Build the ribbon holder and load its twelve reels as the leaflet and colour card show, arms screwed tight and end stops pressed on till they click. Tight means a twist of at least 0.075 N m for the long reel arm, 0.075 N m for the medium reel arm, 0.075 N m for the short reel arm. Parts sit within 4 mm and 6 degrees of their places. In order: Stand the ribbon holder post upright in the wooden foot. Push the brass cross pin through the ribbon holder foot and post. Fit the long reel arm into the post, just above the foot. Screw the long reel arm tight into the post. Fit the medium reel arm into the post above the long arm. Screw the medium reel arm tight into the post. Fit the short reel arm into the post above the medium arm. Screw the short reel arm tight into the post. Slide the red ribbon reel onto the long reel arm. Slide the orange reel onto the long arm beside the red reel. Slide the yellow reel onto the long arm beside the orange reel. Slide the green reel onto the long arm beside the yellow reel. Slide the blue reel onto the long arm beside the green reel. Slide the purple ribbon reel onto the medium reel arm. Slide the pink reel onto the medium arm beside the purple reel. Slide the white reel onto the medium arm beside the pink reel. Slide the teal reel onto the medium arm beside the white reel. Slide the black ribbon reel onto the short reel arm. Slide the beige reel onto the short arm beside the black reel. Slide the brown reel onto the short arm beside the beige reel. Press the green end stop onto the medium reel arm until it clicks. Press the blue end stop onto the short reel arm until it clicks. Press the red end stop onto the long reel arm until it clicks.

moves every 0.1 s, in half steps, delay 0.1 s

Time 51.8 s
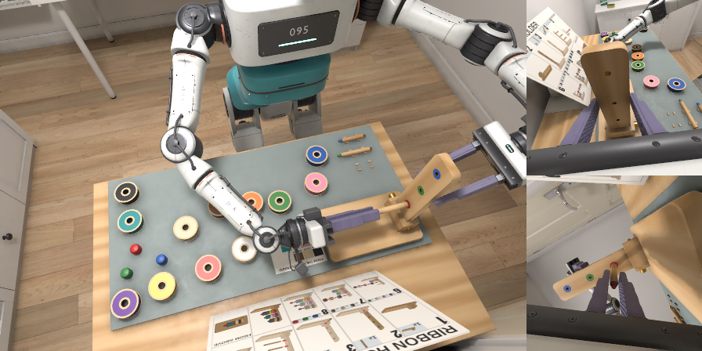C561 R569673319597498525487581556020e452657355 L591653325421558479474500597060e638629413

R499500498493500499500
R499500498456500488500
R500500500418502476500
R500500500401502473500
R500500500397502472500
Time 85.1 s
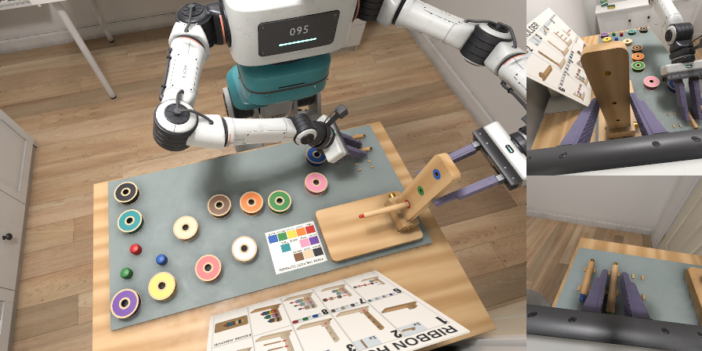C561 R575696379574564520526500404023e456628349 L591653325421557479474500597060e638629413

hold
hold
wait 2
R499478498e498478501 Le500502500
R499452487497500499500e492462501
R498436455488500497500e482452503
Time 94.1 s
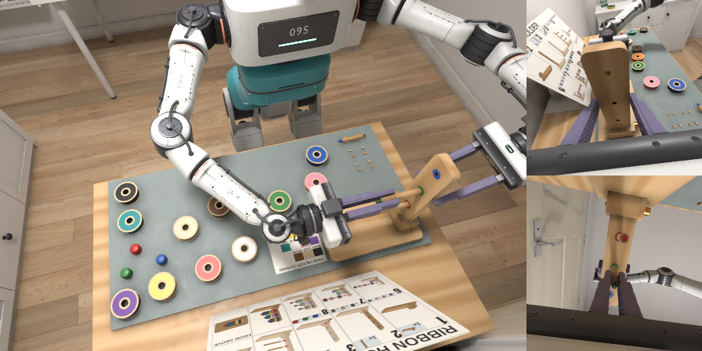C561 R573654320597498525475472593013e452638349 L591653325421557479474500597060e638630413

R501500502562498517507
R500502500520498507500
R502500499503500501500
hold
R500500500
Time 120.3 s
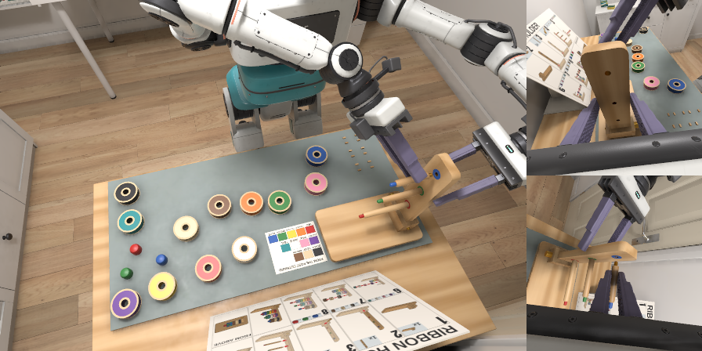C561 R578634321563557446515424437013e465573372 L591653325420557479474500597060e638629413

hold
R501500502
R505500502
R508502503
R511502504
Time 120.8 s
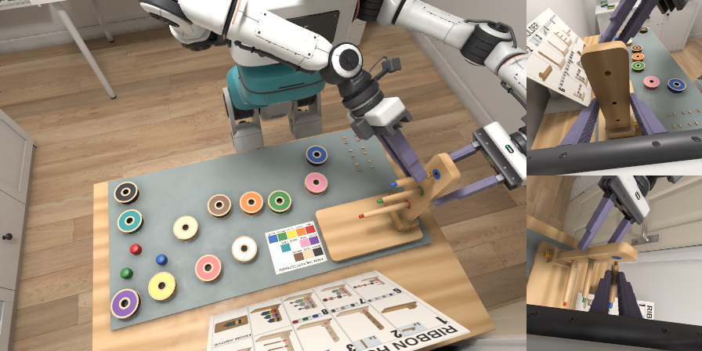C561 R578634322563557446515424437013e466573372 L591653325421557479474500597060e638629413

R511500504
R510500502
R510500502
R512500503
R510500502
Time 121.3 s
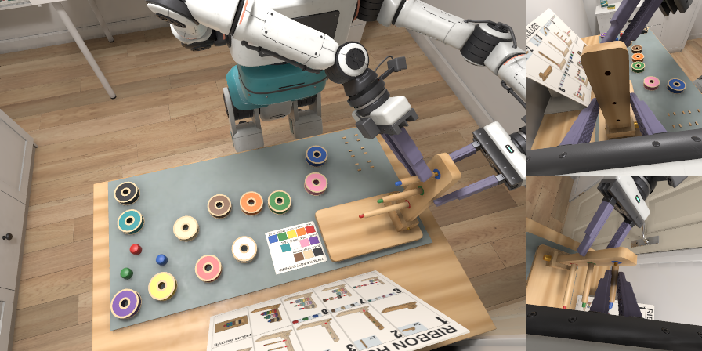C561 R581635323562557446515424437013e469573372 L591653325420557479474500597060e638629413

hold
R503500503
hold
hold
R503500501507500501500
R503500501517500504500e500506496
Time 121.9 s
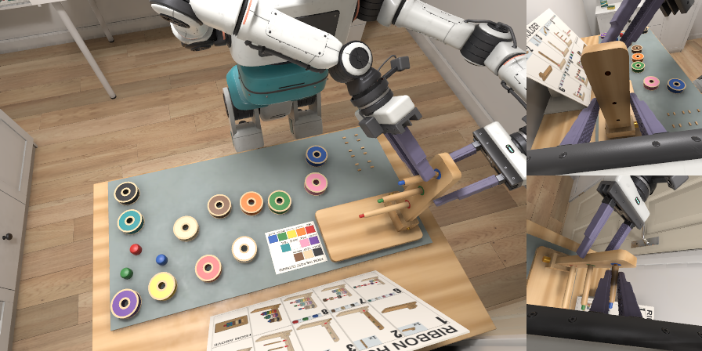C561 R582635323561560448516426434013e470573371 L591654325420557479474500597060e638630413

R502498499527500506500
R502498499534500507500
R501498497541500511500
R502498499546500511500
R502498499543500510500
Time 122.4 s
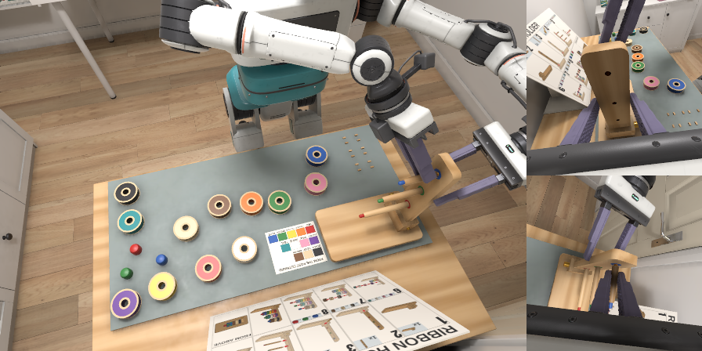C561 R582635323555579472523454414013e473584363 L591653325421557479474500597060e638630413

R503498501535500507500
R503498501524500505500
R503498501514500503510
hold
R502498499502500499500
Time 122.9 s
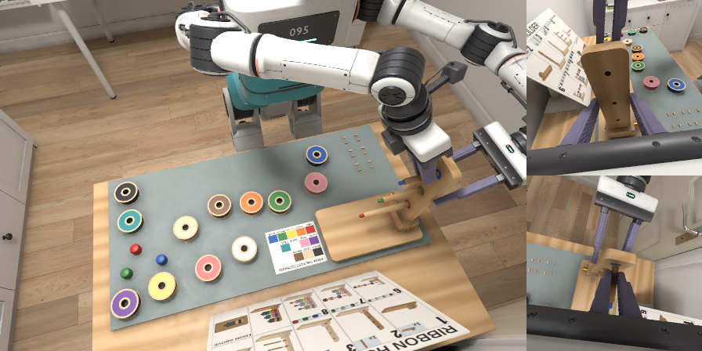C561 R582635323551586490525475406013e481591362 L591654325420557479474500597060e638630413

hold
hold
hold
R497500499499502498500
R497502499496498491500
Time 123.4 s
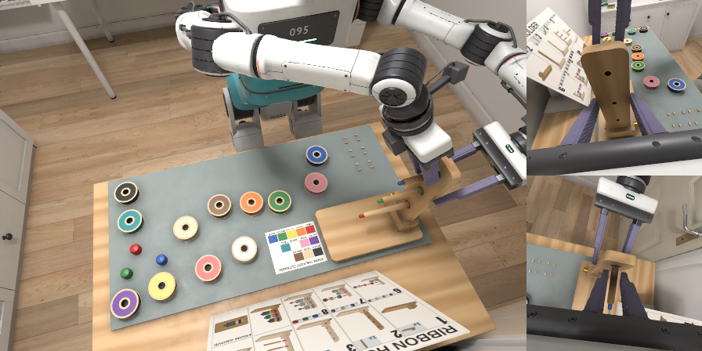C561 R582634323552585491524475406023e481591362 L591654325421557479474500597060e638629413

R497502497492494482500
R494502496487492469500
R492500497482488458500
R490500498479480450500
R491500499477474447500
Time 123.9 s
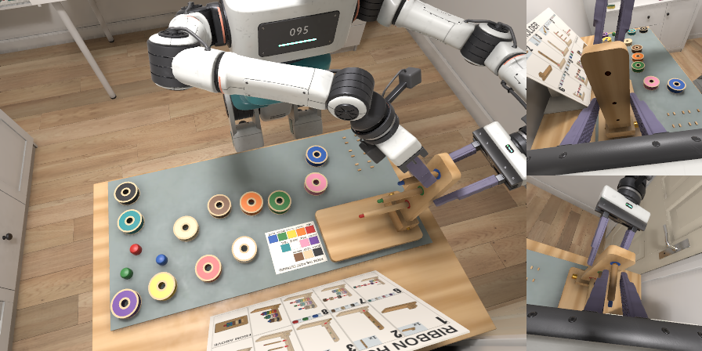C561 R580635322580559487523451416023e458597355 L591654325421557479474500597060e638629413

R494502501477470447500
R494500501477468447500
R494500496476466449500
R494500496473466453500
R497502497473464457500
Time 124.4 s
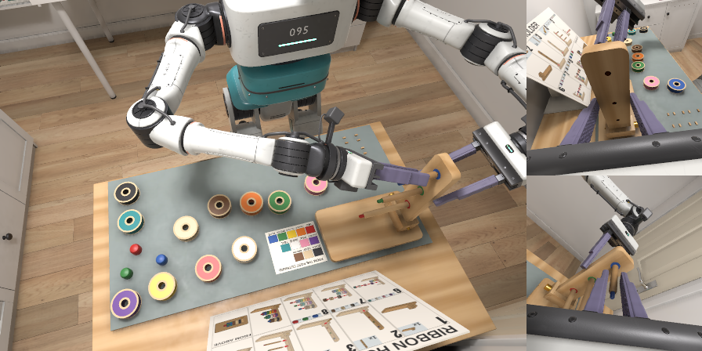C561 R579635322598519504517426435023e446636350 L591654325421557479474500597060e638629413

R499500498476464460500
R500500500482470468500
R499500503487480480487
R501498502492490491500
R503500501
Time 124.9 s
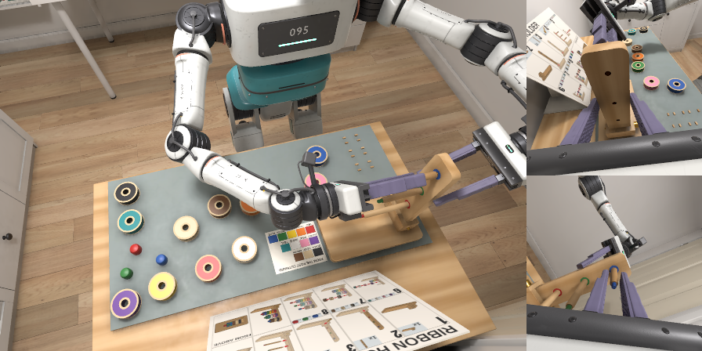C561 R578635321597498525511414451023e458653353 L591653325421557479474500597060e638629413

hold
hold
R500500500
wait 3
R500500500547498513500
R502500499593498523500
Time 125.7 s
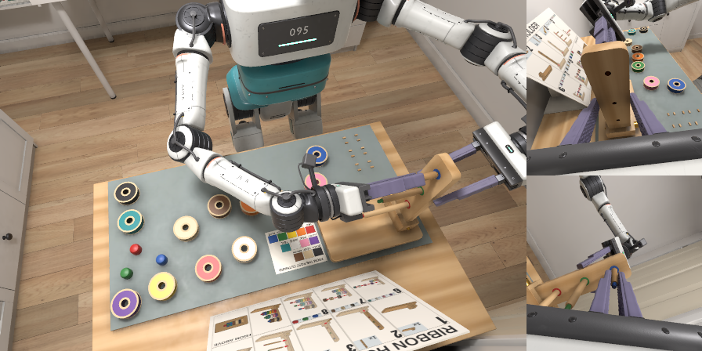C561 R578635322597498525512416447013e458652352 L591654325421557479474500597060e638629413

R502500499608498528500e488472492
R500500500608498530500
R500500500608498530500
R500500500608498530500
R502500499608498530500
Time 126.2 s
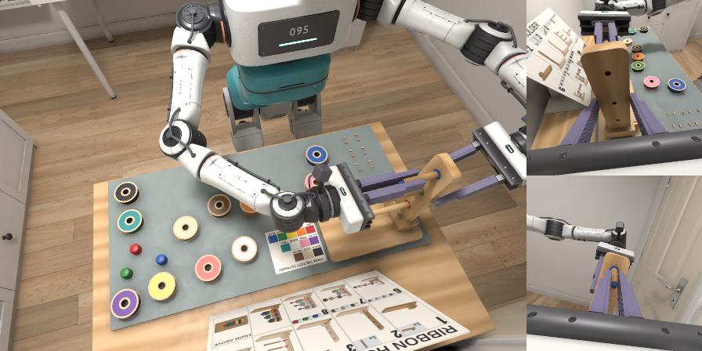C561 R578635322597498526526505404013e455645351 L591654325421557479474500597060e638629413

R502500499608498530500
R500500500610498529500
R500500500610498529500e491468495
R500500500608498530500
R502500499609498532500
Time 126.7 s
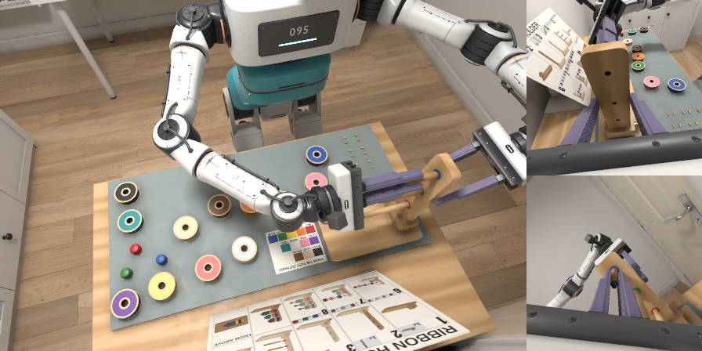C561 R578635322597497526513590459013e453638349 L591653325421557479474500597060e638630413

R502500499609498532500
R500500500608498530500
R500500500608498530500
R500500500608498530500
R502500499608498530500
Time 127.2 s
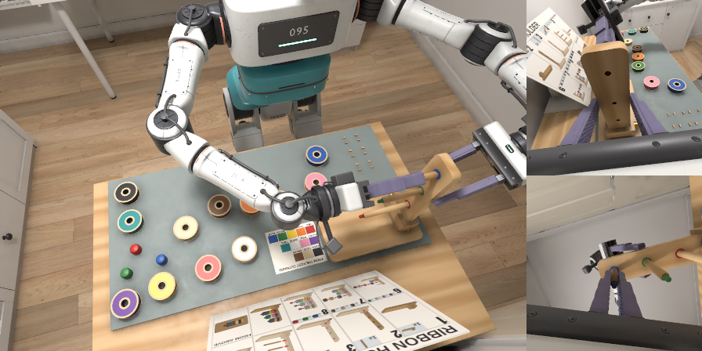C561 R578635322597498525486581557013e453631349 L591653325421557479474500597060e638629413

R502500499610498529500e504470498
R503500501610498529500
R501500502608498530500
R500500500608498530500
R502500499601498527510
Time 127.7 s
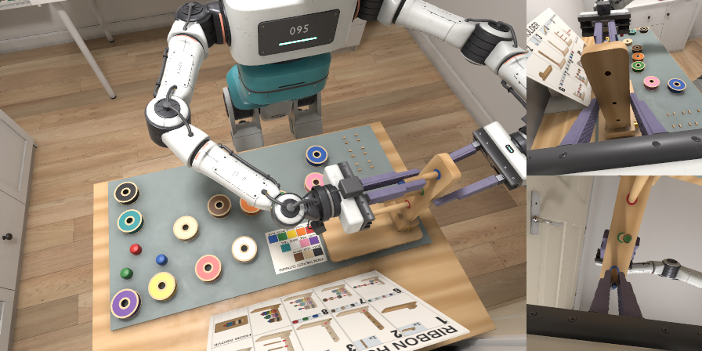C561 R579635322597498525475476594013e454623349 L591653325421557479474500597060e638629413

R502500499564498516507
R500500500522500506500
hold
R500500500493500499500
R501500502453500487500e500506500
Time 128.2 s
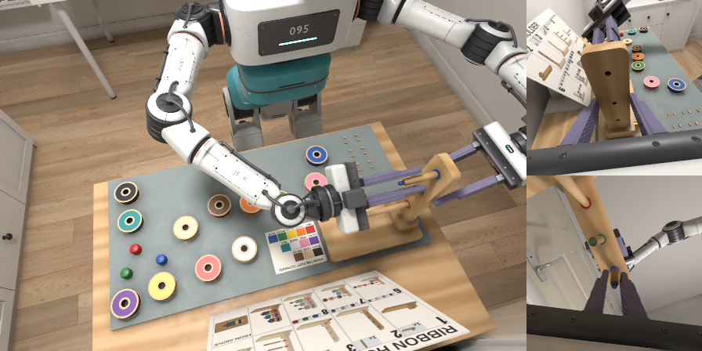C561 R579635321597498525477451584020e455622349 L591653325421557479474500597060e638629413

R501502502412502477500
R500502500394502471500
R500498500392502470500
R500500500390502471500
R500500500390502471500e494522502
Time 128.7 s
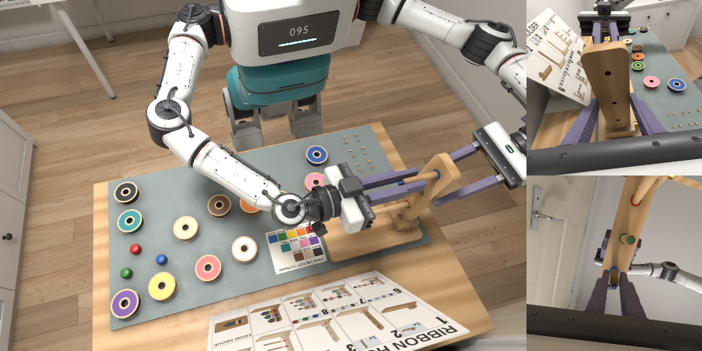C561 R579635322597498526478545587020e453628349 L591653325421557479474500597060e638629413

R499500498392502470500
R499500498392502470500
R500502500392502470500
R500500500392502470500
R500500500392502470500e501524502
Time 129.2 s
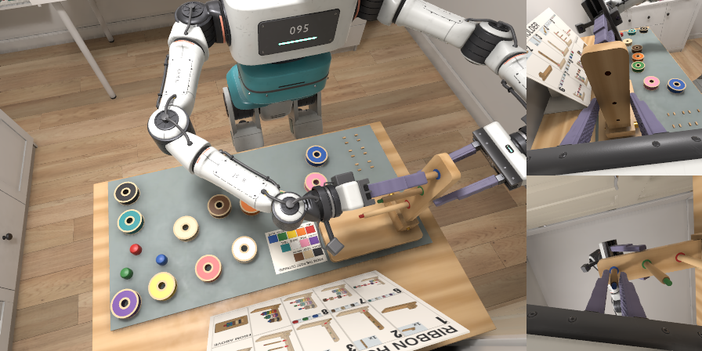C561 R579635322597499526498599514020e453636349 L591653325421557479474500597060e638629413

R500500500392502470500
R501498502392502470500
R501500502392502470500
R500500500392502470500
R500500500392502470500
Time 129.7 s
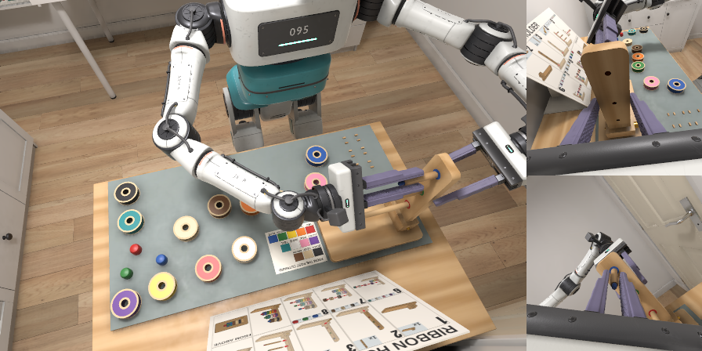C561 R579635322597498525521560423020e454643350 L591653325421557479474500597060e638629413

R500500500390502471500e506520504
R500500500390502471500
R500498500392502470500
R500500500392500470500
R498500501392502470500
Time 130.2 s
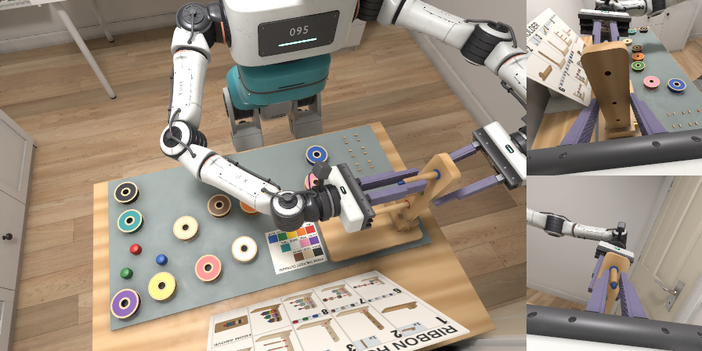C561 R579635322597498526521449417020e457650352 L591653325421557479474500597060e638629413

R497500499399502473490
R500500500436500484500
R503502501478500494500
hold
R500500500
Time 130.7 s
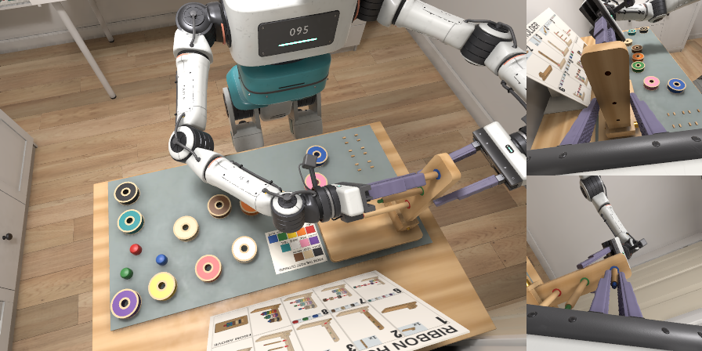C561 R579635322597498526511414451013e459653353 L591654325421557479474500597060e638629413

R502500499500500500500
R502500499500500500497
R500500500500500500497
R500500500500500500497
R500500500500500500506
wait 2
R502500499547500513500e491484495
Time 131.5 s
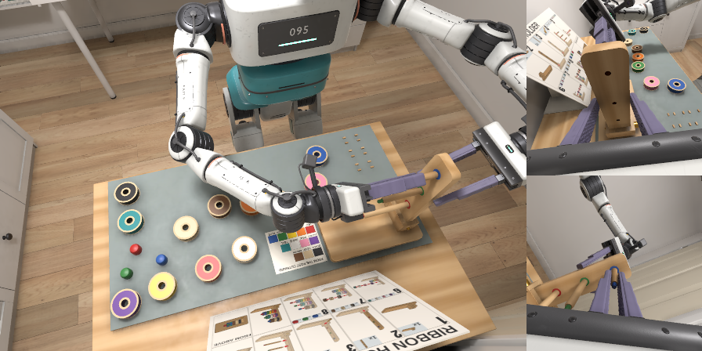C561 R579635322597498526511414451013e459653353 L591653325421557479474500597060e638629413

R502500499592498526500
R500500500608498530500
R500500500608500530500
R500500500608498530500
R502500499610498529500
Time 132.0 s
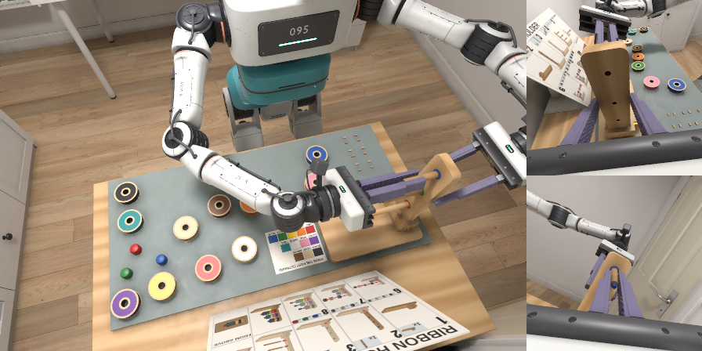C561 R579635322597498526525484404013e456647351 L591653325421557479474500597060e638629413

R502500499608498530500e491468493
R500500500608498530500
R500500500608500530500
R500500500608498530500
R502500499608498530500
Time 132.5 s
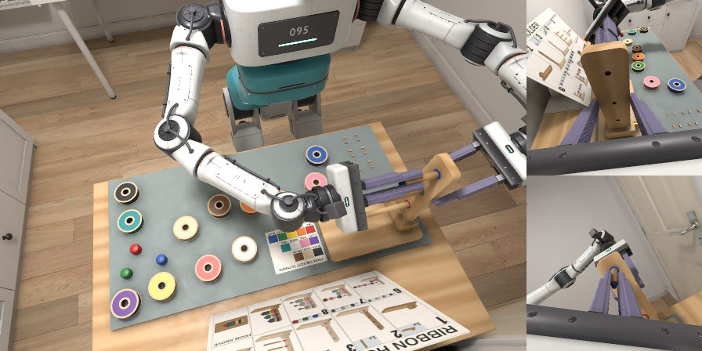C561 R579635322597498525517579441013e454640350 L591653325421557479474500597060e638629413

R502500499609498532500
R500500500608498530500
R500500500610498529500e500466496
R500500500610498529500
R502500499608498530500
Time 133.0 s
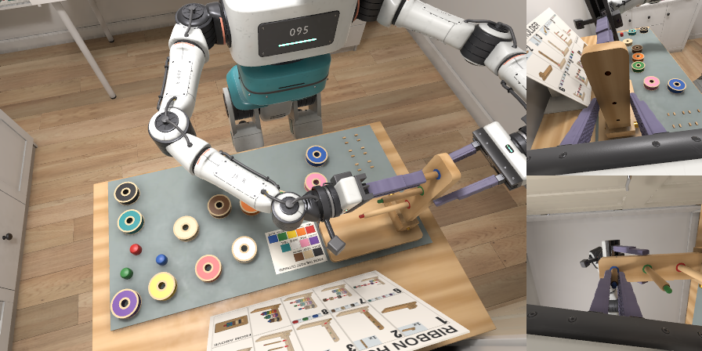C561 R579635322597498526492591540013e453632349 L591653325421557479474500597060e638630413

R502500499608498530500
R503500501608498530500
R501500502608498530500
R500500500608498530500
R502500499610498529500
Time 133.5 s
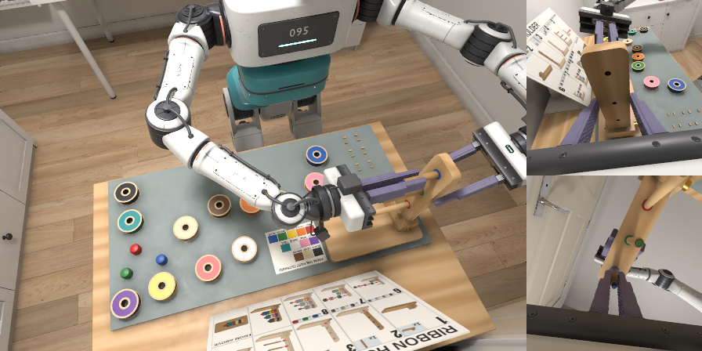C561 R579635322597498525475498597013e454625349 L591653325421557479474500597060e638630413

R502500499603498528510
R502500499564498516507e509480501
R500500500522500506500
R501502502
R500502500490500498500
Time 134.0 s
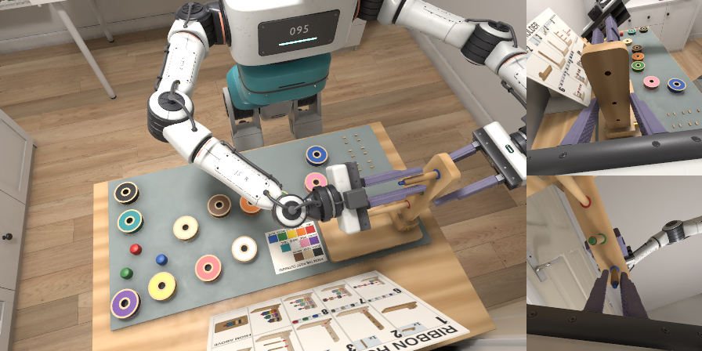C561 R579635322597498525477449583020e455621349 L591653325421557479474500597060e638629413

R500500500453500487500
R500500500412502477500
R500500500394502471500
R500500500392502470500
R500500500390502471500
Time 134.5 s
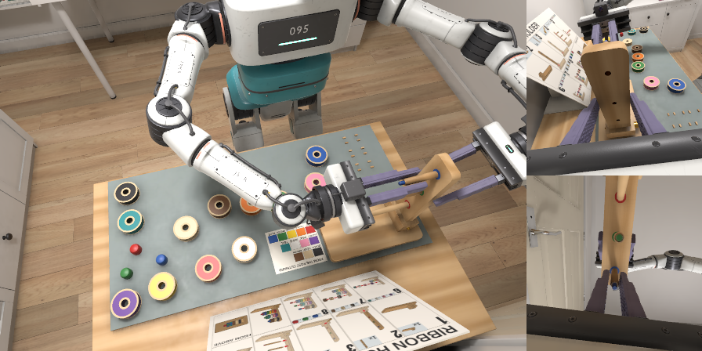C561 R579635322597498526475514596020e454627349 L591653325421557479474500597060e638629413

R498500501390502471500
R498500501392502470500e496522502
R499500498392502470500
R500498500392502470500
R500500500392502470500
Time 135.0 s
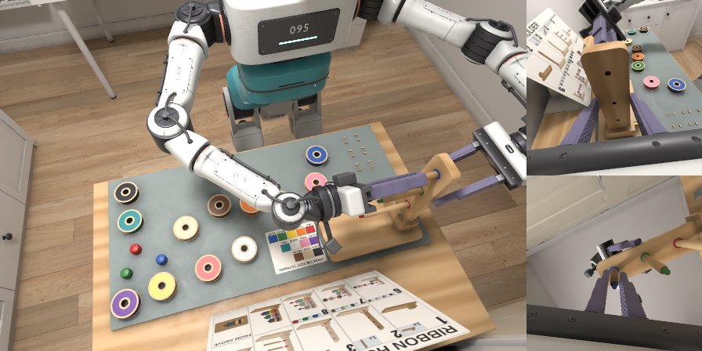C561 R579635322597499526495597524020e453634349 L591653325421557479474500597060e638629413

R500500500392502470500
R500502500392502470500
R500500500392502470500e504524500
R501500502392502470500
R501498502392502470500
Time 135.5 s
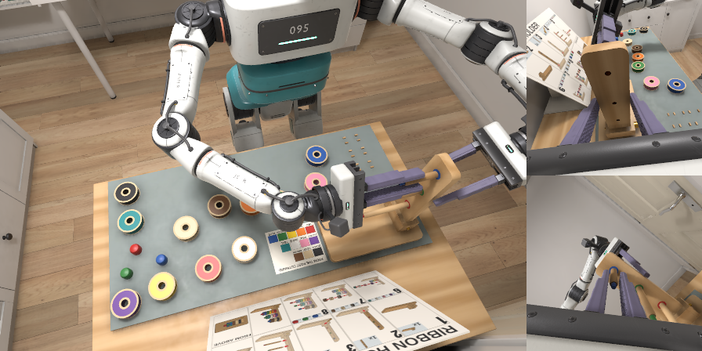C561 R579635322597499525518576437020e454641350 L591653325421557479474500597060e638630413

R500498500392502470500
R500500500390502471500
R500502500390502471500
R500500500392502470500e509520505
R500500500392500470500
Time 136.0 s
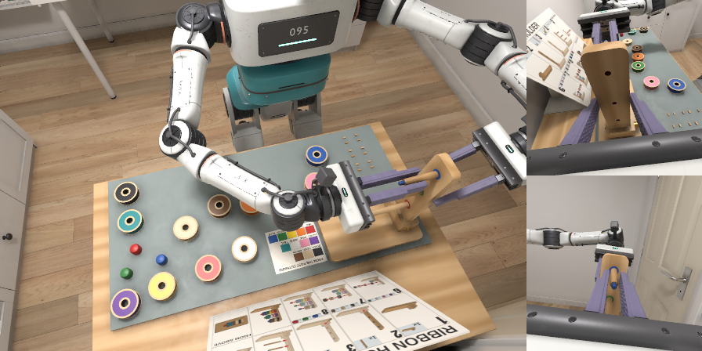C561 R579635322597499525524479405020e456648351 L591653325421557479474500597060e638629413

R500500500392502470500
R500500500399502473490
R500500500436500484500
R500500500478500494500
R500500500
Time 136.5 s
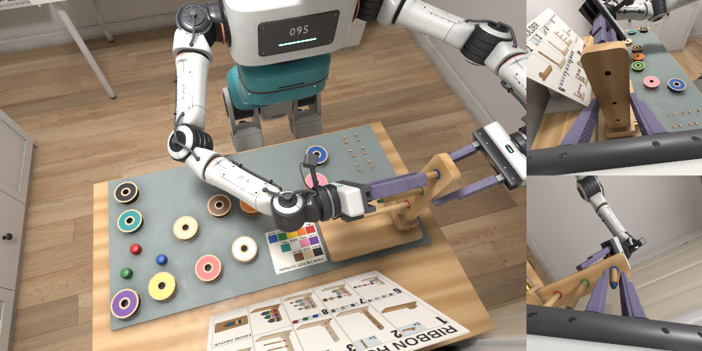C561 R579635322597498526512414451020e459653353 L591653325421557479474500597060e638629413

R500500500500500500500
hold
hold
R500500500500500500497
R500500500500500500506
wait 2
R500500500547500513500
R500500500593498525500
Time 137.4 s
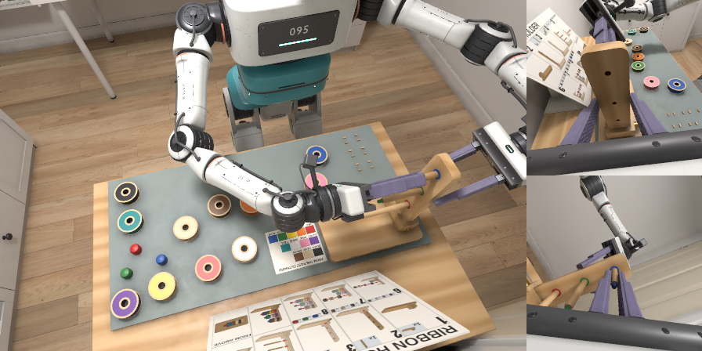C561 R579635322597498525515422440013e458652353 L591653325421557479474500597060e638629413

R500500500608498528500e487472490
R500500500608498528500
R500500500608498530500
R500500500608498530500
R500500500608498530500
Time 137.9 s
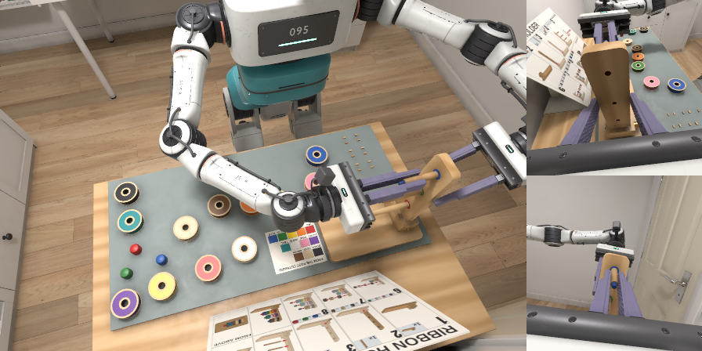C561 R579635322597498526526516405013e455645351 L591653325421557479474500597060e638629413

R500500500610498529500
R502500499610498529500
R502500499608498530500
R500500500608498530500
R500500500608498530500e494466496
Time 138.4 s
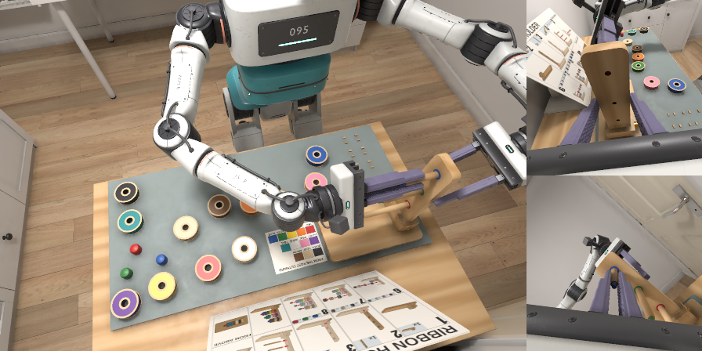C561 R579635322597498525508597478013e454639350 L591653325421557479474500597060e638629413

R500500500609498532500
R502500499609498532500
R502500499608498530500
R500500500608498530500
R500500500608498530500
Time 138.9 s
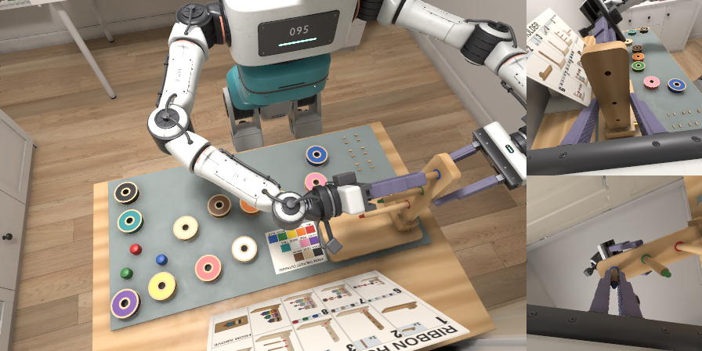C561 R579635322597498525484574565013e453631349 L591653325421557479474500597060e638629413

R500500500610498529500e504468498 Le501500502
R500500500610498529500
R502500499608498530500
R502500499608498530500
R500500500601498528510
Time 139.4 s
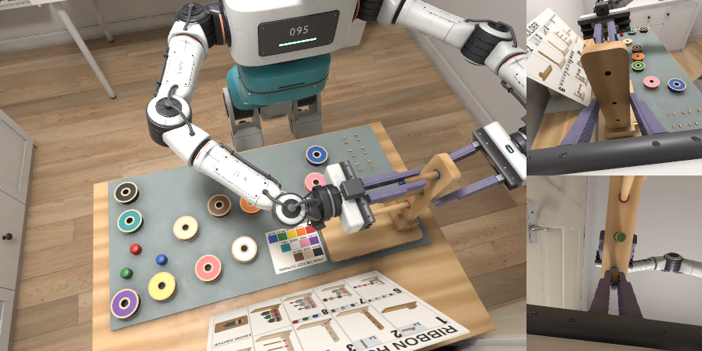C561 R579635322597498525475477594013e455623349 L591653325421557479474500597060e638629413

R500500500564498516507
R500502500522500506500
hold
hold
hold
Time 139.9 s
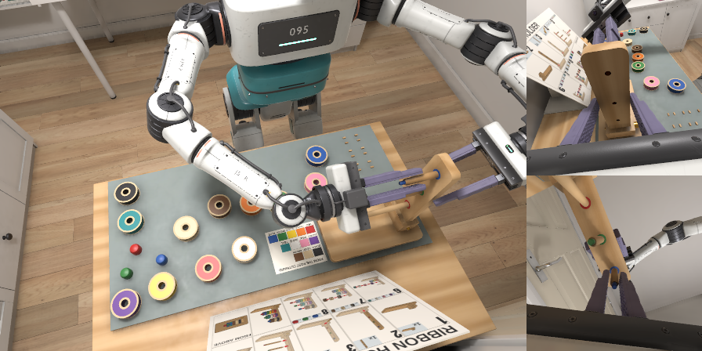C561 R579635322597498525477449583020e455621349 L591653325421557479474500597060e638629413

R500500500492500497500
R500500500453500487500
R500500500412502477500e494512501
R500498500394502471500
R501498502392502470500
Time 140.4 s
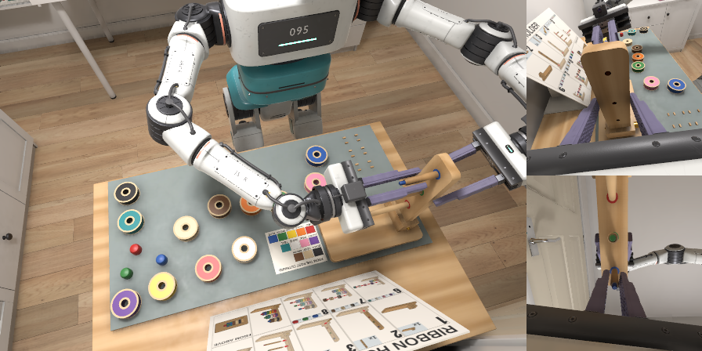C561 R579635322597498526474504597020e454624349 L591653325421557479474500597060e638629413

R500500500392502470500
R500500500392502470500
R499500498392502470500
R499500498390502471500
R500500500390504471500
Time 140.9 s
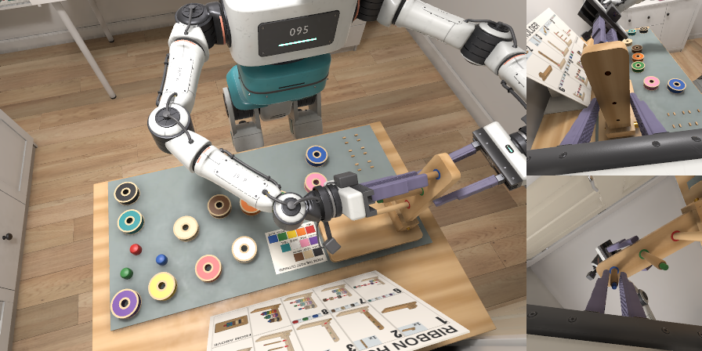C561 R579635322597499526490589543020e454633349 L591653325421557479474500597060e638629413

R500500500392504470500e498522501
R500500500392502470500
R500500500392500470500
R500502500392502470500
R500500500392502470500
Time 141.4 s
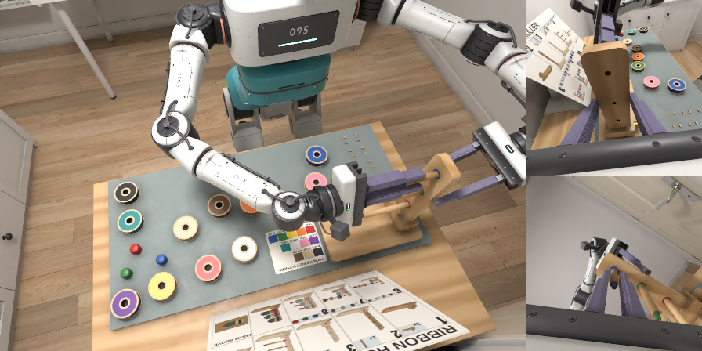C561 R579635322597498525516582445020e454640350 L591653325421557479474500597060e638629413

R501498502392502470500
R501500502392502470500
R501500502392502470500e505524507
R500500500390502471500
R500500500390502471500
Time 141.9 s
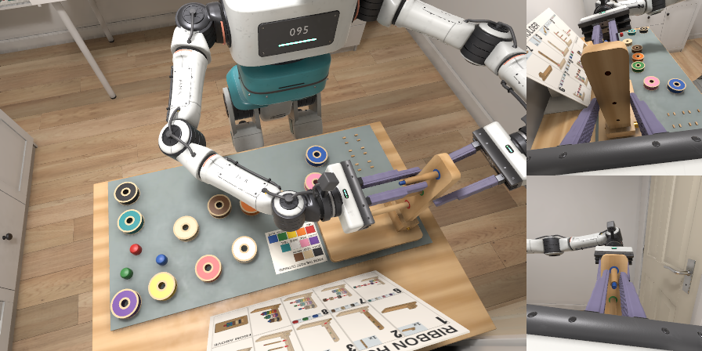C561 R579635322597498525525489404020e456647351 L591653325421557479474500597060e638629413

R500500500392502470500
R500500500392502470500
R497500499399502473480e508514503
R500500500436500484500
hold
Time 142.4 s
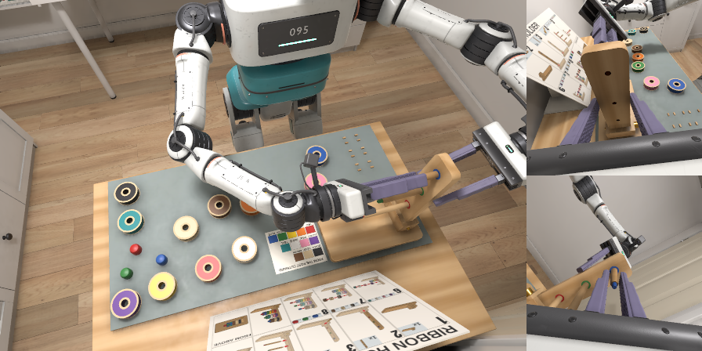C561 R579635322597498525512414450020e458652353 L591653325421557479474500597060e638629413

hold
hold
R500500500
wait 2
R500500500541500511500
R500500500584498523500
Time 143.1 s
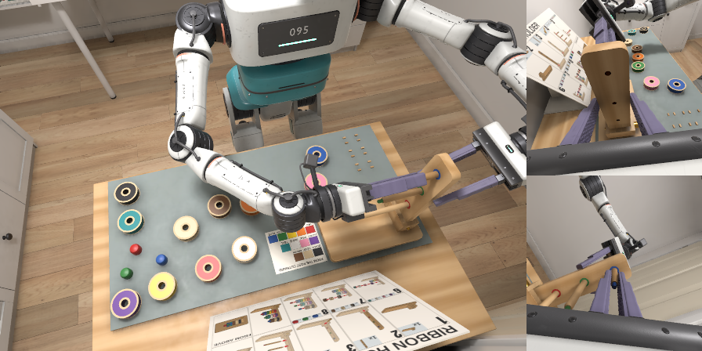C561 R579635322597498526514421441013e458652352 L591653325421557479474500597060e638629413

R500500500599498527500
R500500500599498527500
R500500500601498527500
R500500500601498527500
R500500500599498527500e489470494
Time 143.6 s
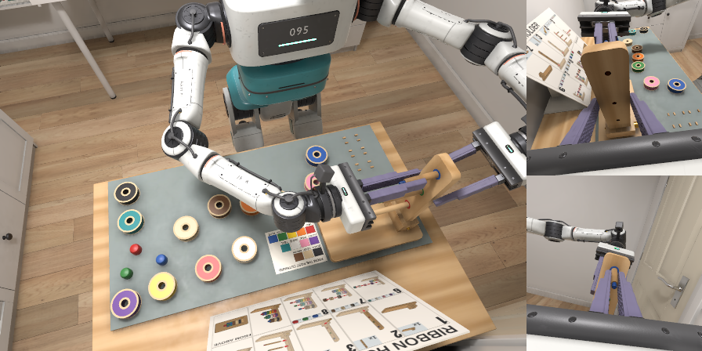C561 R579635322597498526526506404013e456647351 L591653325421557479474500597060e638629413

R502500499599498527500
R502500499601498527500
R500500500601500527500
R500500500601500527500
R502500499601498527500
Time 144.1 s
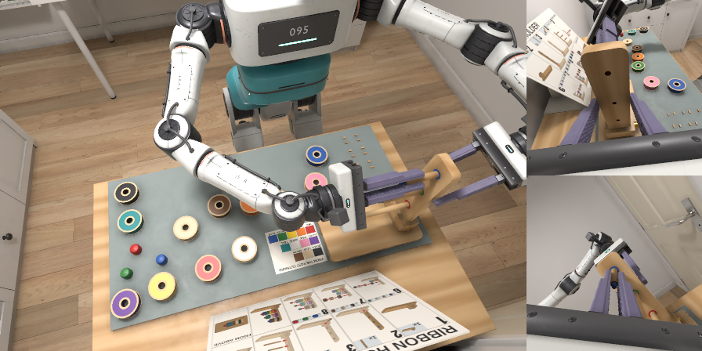C561 R579635322597498526515586452013e454640350 L591653325421557479474500597060e638629413

R502500499599498527500
R502500499599498527500
R500500500601500527500e498468494
R500500500601500528500
R502500499599498527500
